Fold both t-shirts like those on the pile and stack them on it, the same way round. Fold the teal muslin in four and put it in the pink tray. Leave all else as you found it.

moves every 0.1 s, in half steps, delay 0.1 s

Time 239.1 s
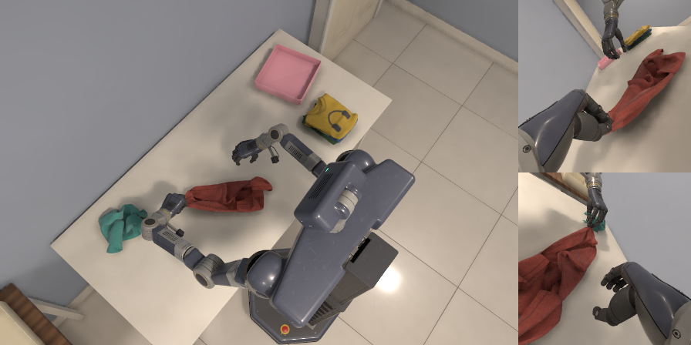C566 R493905447486599498403486482044t515518625i521576626m504576625r488577621l472579609e583869406 L429912398515594530458534416000t514459624i521452625m504450626r487453622l472451609e466856317

R478500477499498498500
R466502466
R458506460501498497500
R455510457501498497500
R457512456501496497500
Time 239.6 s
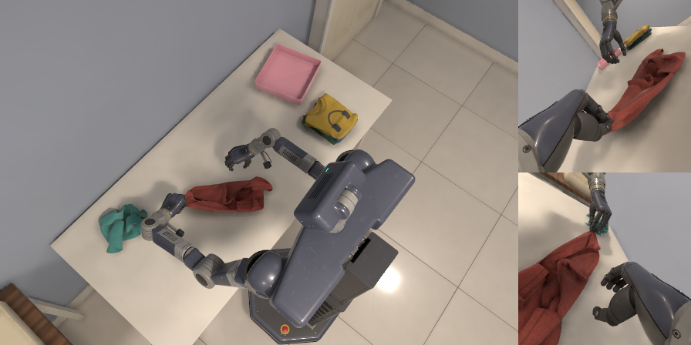C566 R485907439488599497403488480044t515518625i521576626m504576625r488577621l472579609e581869407 L429912398515594530458534416000t514459624i521452625m504450626r487453622l472451609e466856317

R458518458
R458526460502498499500e481492516
R465534464501496497500e479492517
R473542471500496496500
R483552479502498495500
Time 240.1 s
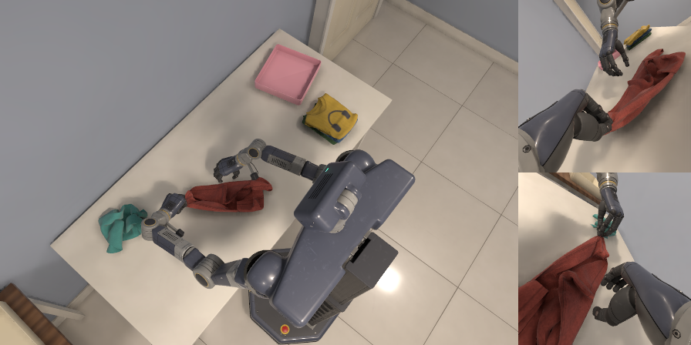C566 R473914429492600498403491477044t515518625i521576626m504576625r488577621l472579609e575867411 L429912398515594530458534416000t514459624i521452625m504450626r487453622l472451609e466856317

R491556486503500496500
R497546493
R500530496502500499500
R502514499
R502502499500500500500
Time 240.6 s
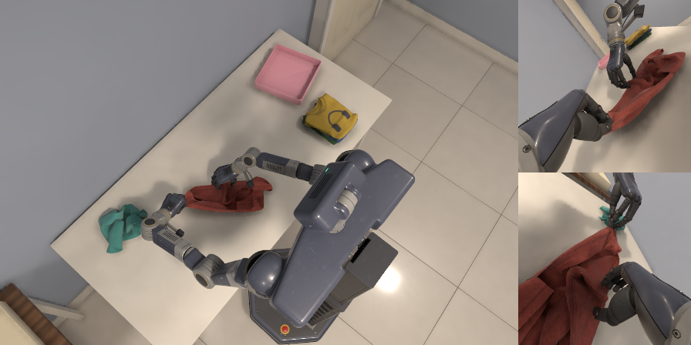C566 R471926426495600499403495476044t515518625i521576626m504576625r488577621l472579609e571867411 L429912398515594530458534416000t514459624i521452625m504450626r487453622l472451609e466856317

hold
hold
hold
hold
hold
R504498500
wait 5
R500506500
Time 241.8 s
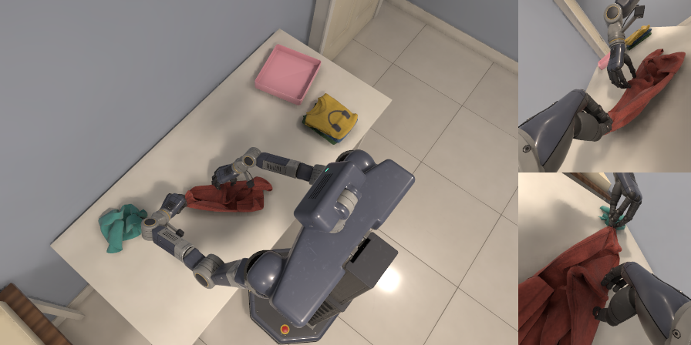C566 R472926427495600499403495476044t515518625i521576626m504576625r488577621l472579609e571867411 L429912398515594530458534416000t514459624i521452625m504450626r487453622l472451609e466856317

R500512500
hold
hold
hold
hold
Rt500506500i500493500m500495500r500496500l500494500
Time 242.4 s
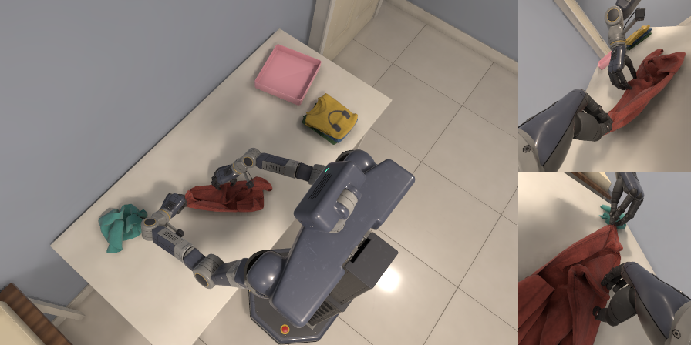C566 R471928427495600499403495476044t515518625i521576626m504576625r488577621l472579609e571867411 L429912398515594530458534416000t514459624i521452625m504450626r487453622l472451609e466856317

hold
Rt500506500i500492500m500495500r500496500l500494500
Rt500505500i500492500m500495500r500496500l500494500
Rt500505500i500492499m500495500r500496500l500495500
Rt500505500i500492499m500495500r500496500l500495500
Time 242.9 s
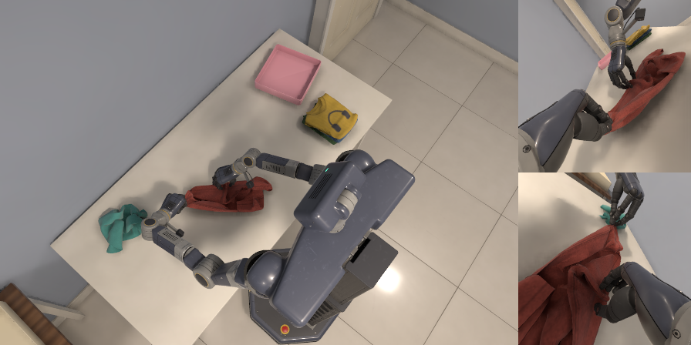C566 R471928427495600499403495476027t515525625i521565626m504569625r488571621l472570609e571867411 L429912398515594530458534416000t514459624i521452625m504450626r487453622l472451609e466856317

Rt500505500i500493500m500495500r500496500l500495500
Rt500505500m500495500r500496500l500495500
Rt500505500i500494500m500495500r500496500l500495500
Rt500505500i500493500m500495500r500496500l500495500
Rt500505500i500493500m500495500r500496500l500495500
